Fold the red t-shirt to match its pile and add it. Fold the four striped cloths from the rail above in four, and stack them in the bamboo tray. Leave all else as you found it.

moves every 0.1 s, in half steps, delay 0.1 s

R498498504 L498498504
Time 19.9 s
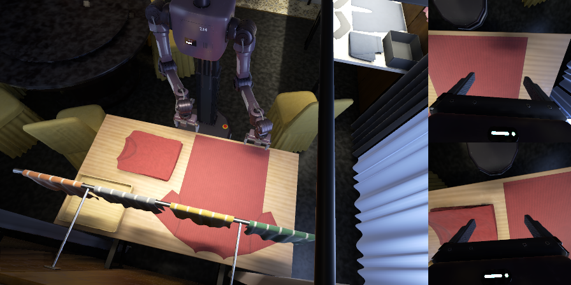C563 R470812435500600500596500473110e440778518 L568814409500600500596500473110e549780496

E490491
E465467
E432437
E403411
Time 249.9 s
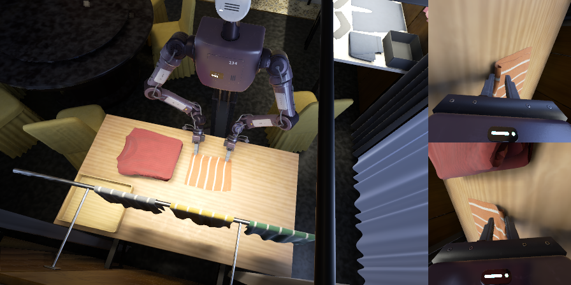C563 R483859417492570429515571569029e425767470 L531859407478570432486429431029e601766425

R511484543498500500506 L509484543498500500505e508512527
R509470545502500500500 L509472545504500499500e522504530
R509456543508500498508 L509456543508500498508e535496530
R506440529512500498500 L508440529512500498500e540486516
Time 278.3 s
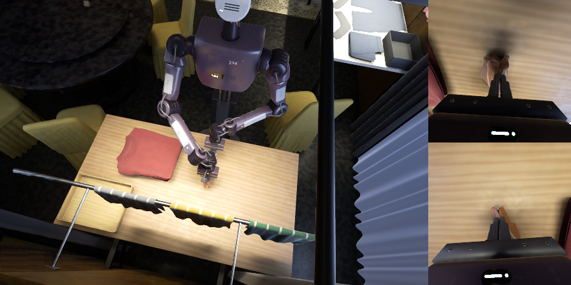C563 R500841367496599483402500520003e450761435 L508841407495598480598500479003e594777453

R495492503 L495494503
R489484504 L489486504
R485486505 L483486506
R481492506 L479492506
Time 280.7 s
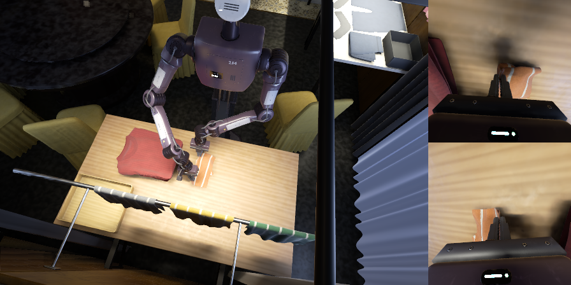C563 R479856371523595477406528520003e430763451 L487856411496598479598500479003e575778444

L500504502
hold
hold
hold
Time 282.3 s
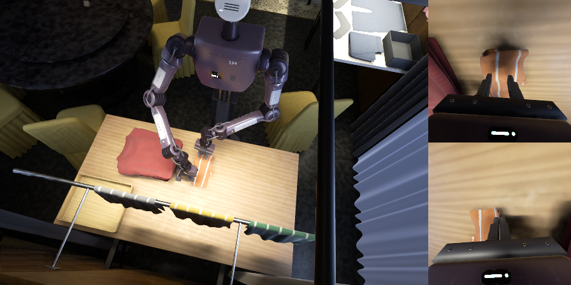C563 R479857371524594477406529520003e430763451 L494848404489597479592502460034e583778445

L524496467496532503503
L522498469496532503500
R500500502 L520498467496532503504
L518498468496532503500
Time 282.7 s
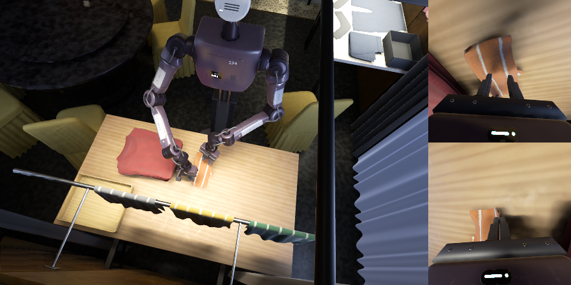C563 R479857371524594477406529520003e430763451 L499847397481596481579503438036e588777444

L516500468496532503500
L512500469496532501500
L510502469496532501500
L508504470496532501500
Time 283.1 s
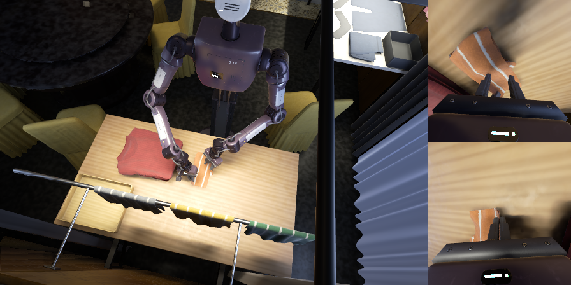C563 R479857371524594477406529519003e431763451 L501848389475595484560502420038e590775441

L504504471498534500503e494488460
L502506471498534500500e489486457
R500498502 L500508471498532500500e486486460
L499508474498532500500
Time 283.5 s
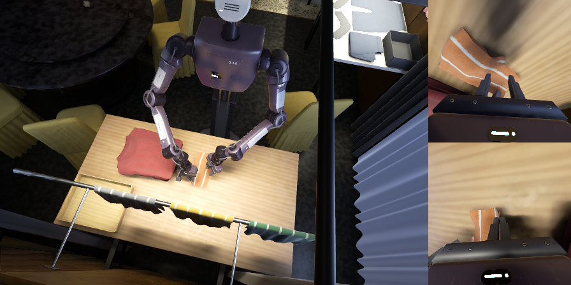C563 R479857371524594477406529520003e430763451 L502849382471595489538500407041e589773433

L497508474500534498500
L492510473500534498500
L491510473500534500500
L491512473500536500500
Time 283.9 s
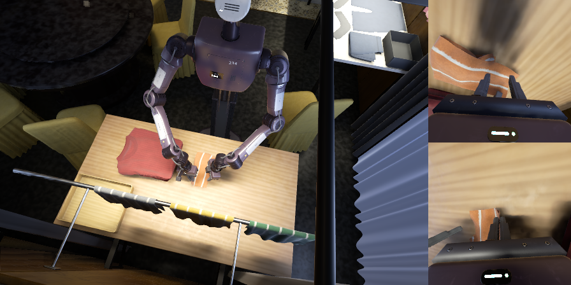C563 R479857371524594477406529520003e430763451 L501852376470595496512500401041e584770424

L489512474500536500503
L489512476500534500500
L489514478500532502500
L489522488500520500500
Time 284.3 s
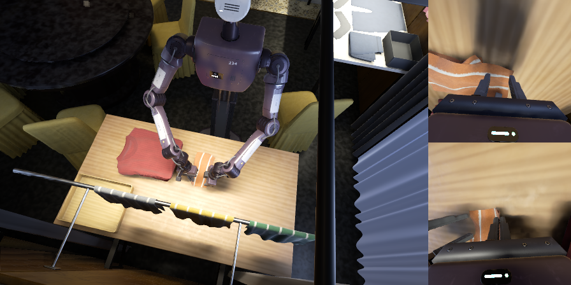C563 R478857371524594477406529520003e430763451 L498855369470595505485500401044e574764415

L492528500
L495528505
L500522502
L502514502
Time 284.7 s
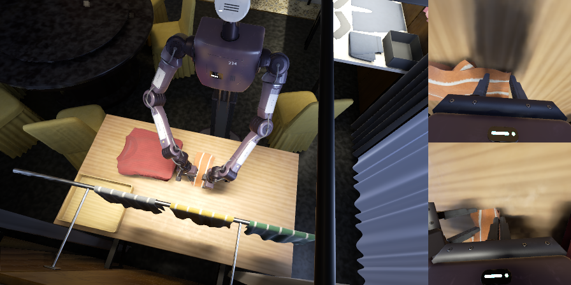C563 R478857371524594477406529519003e430763451 L496862369470595507479500402044e566761412

L504510501
hold
L503504504498500500497
L502504502498500500490
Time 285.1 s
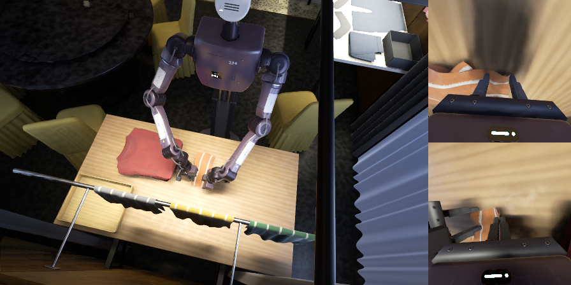C563 R478857372524594477406529519003e430763451 L496863368470595507479500402045e563760412

L502504502500500500490
L503504504500498500497
L502504502498498500508
hold
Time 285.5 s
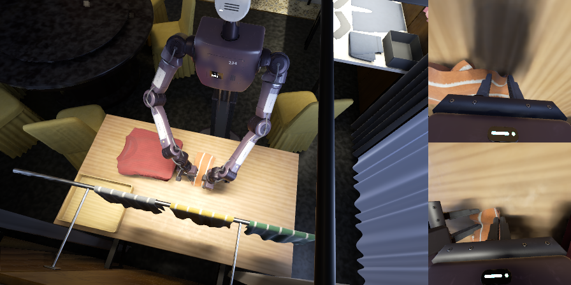C563 R478857371524594477406529519003e431763451 L496863368470595507479500402040e563760412

hold
hold
R502498502 L505504505
R510498500 L513504503500500500500
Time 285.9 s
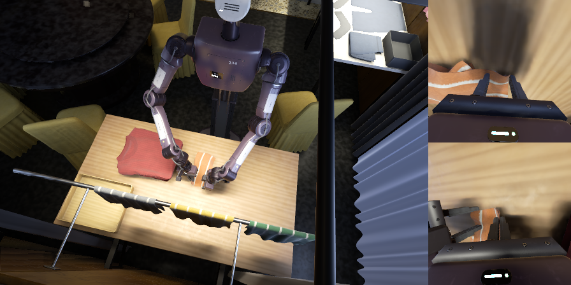C563 R478857371524594477406529519003e430763451 L496863368470595506479500402044e563760412

R518498498 L522504500
R522498498 L528502498
R522498498 L530502498
R522498498 L530504498
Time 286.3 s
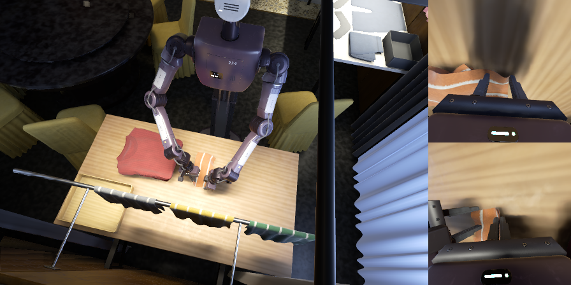C563 R482857371524594477406529520003e432764450 L499863367470595507479500402044e565761412

R520498498 L527504501
L519504502
R504500499
hold
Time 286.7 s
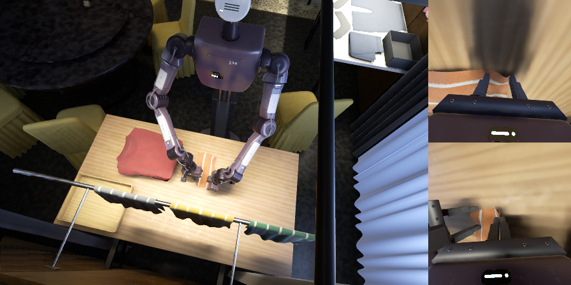C563 R485857370524594477406529520003e434764449 L503863366469595507479500402044e569761412

hold
L505504503500500498490
L505504503500500498490
R500498502 L505502503498500500490
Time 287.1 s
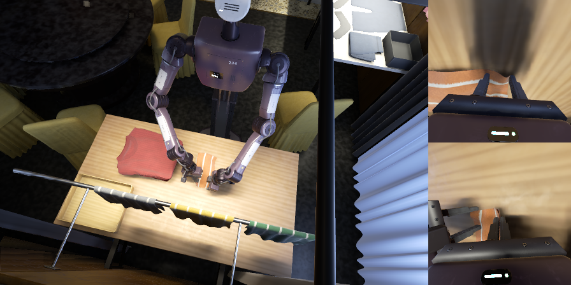C563 R485857370524594477406529519003e434764449 L503863366470595507479501402044e568761412

hold
L505504503500500500504
hold
L505504505500500498490
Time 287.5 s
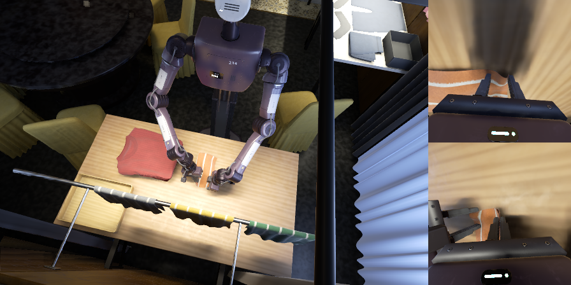C563 R485857370524594477406529519003e434764449 L503863366469595507479500402038e569761412

L505504503498500498490
L504504501498500500490
hold
L504504499500498500490
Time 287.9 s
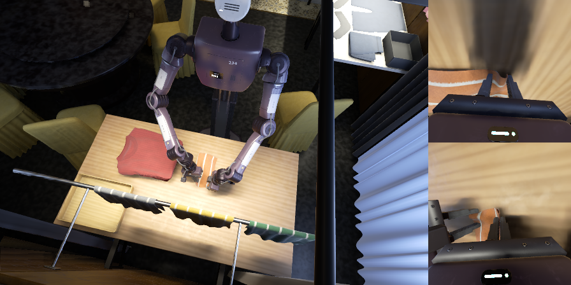C563 R485857370524594477406529519003e434764449 L503863366469595507479500402029e569761412

L502504498500498498490
L502504498498500498490
L502502498498500500492
L504504497500500500491
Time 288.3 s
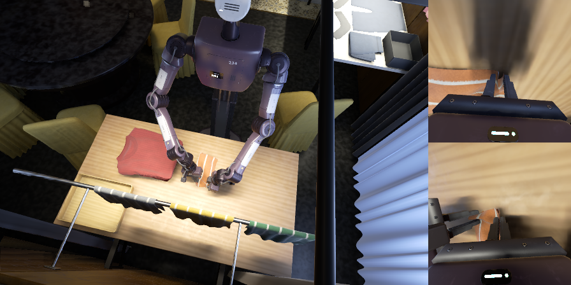C563 R485857370524594477406529519003e434764449 L503863366470595507479500402012e567761411

L504504497500500500495
hold
L502504500
L502504498
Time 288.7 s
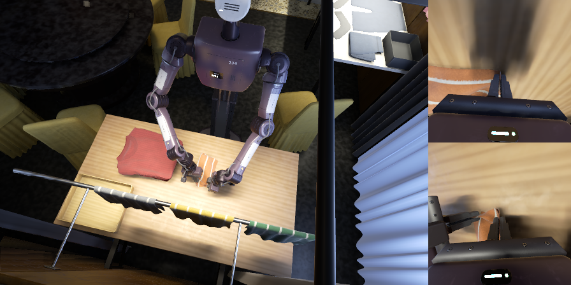C563 R485857370524594477406529519003e434764449 L503863365469595507479500402004e566760410

hold
hold
hold
R501488506 L507490507
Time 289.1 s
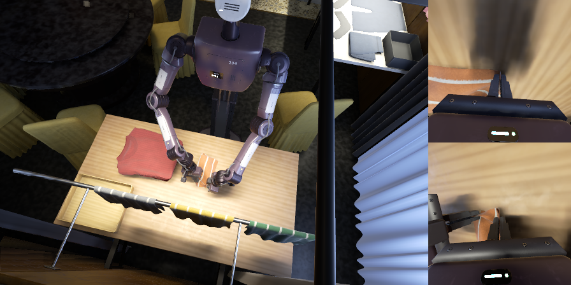C563 R485857370524594477406529520003e434764449 L503863364469595507479500402004e565759410

R504476509 L508476511
R504472511 L506466511
R505472513 L509464513
R507468515 L511462514
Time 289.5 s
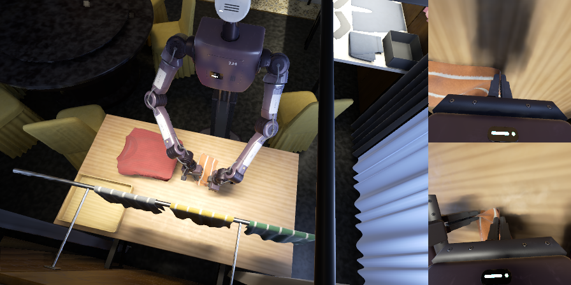C563 R486853371524594477406529520003e432764451 L504858365470595507479500402004e572761411

R509464514 L513458516
R511462514 L513458514
R515462513 L515460515
R519464514 L521462514
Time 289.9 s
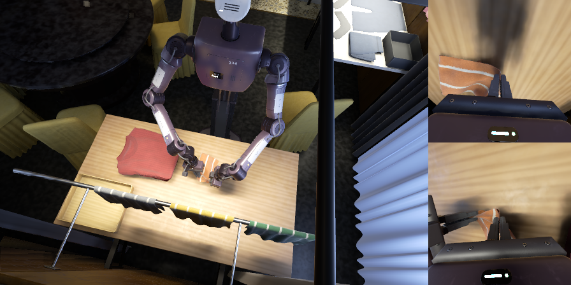C563 R488845374524594477406529519003e429763453 L506849368470595507479500402004e580763413

R523466514 L525464513500500500500
R525466513 L527466513
R527468511 L527468511
R532480506 L532478506
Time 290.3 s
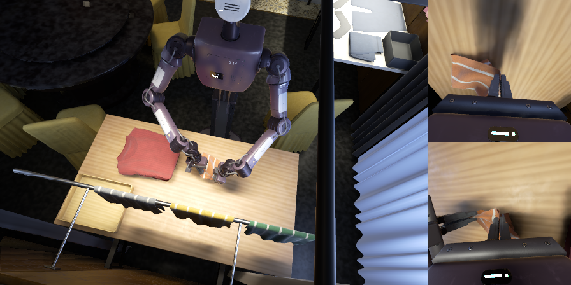C563 R493837377524594477406529519003e429763453 L512841371470595506479500402004e588763415

R536492499 L539490500
R540498498 L540496496
R538500496 L540498494
R538508494 L539506492
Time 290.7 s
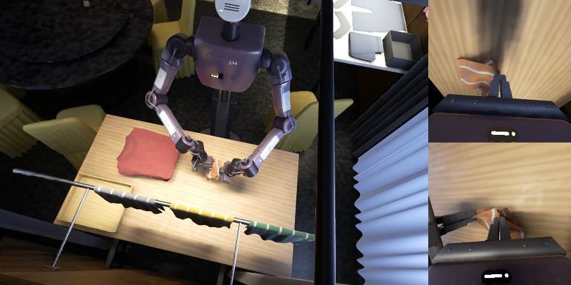C563 R501836376524594477406529520003e433764450 L520839370470595506479500402004e594762416

R534516489 L535514491
R532518487e534508485 L534516489
R530518488 L534516485
R530522486 L533520483
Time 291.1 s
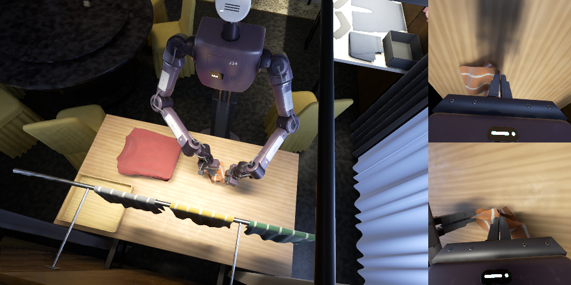C563 R509839374524594477406529520003e439765447 L528842368470595507479500402004e598761417

R529524482 L531524481
R529524482 L531524481
R529526482 L529524482
R527526482 L529524482
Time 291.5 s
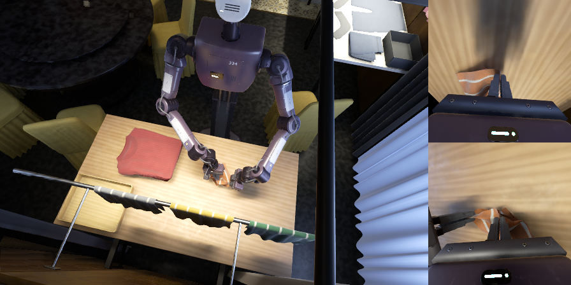C563 R516845369524594477406529520003e447766443 L535848363469595507479500402004e599760416

R523526483 L527526482
R523528485 L525526485
R523528485 L525526485
R529534482 L531532481
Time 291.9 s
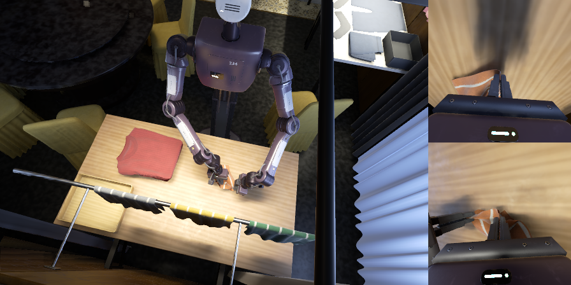C563 R522852365524594477406529520003e456764438 L542854358469595507479500402004e597759414

R533538483 L535536483
R523524491 L524520489
L508504498
hold
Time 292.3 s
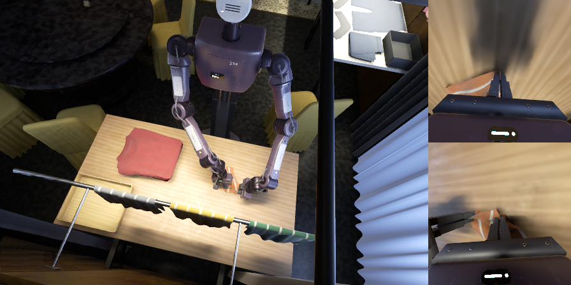C563 R528859361524594477406529520003e468762434 L548861355469595507479500402004e594758411

hold
hold
hold
hold
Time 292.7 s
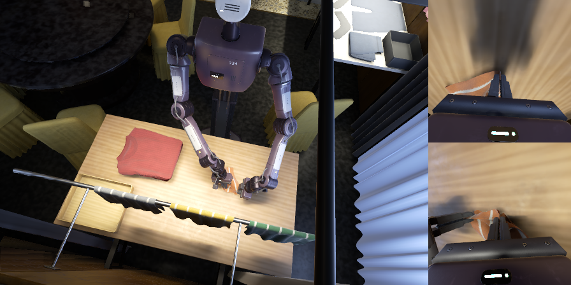C563 R527858361524594477406529520003e467762434 L547861355470595507479500402004e594758411

hold
hold
R495496505
hold
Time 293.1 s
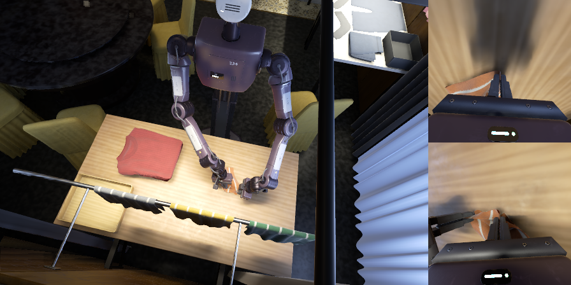C563 R528858361524594477406529520003e467762434 L547861355469595507479500402004e594758411

hold
R491476504490500502500 L493474506490500502500
R483452507480500504500 L486450509480500504500
R480440512476500505500 L483438516474500503500
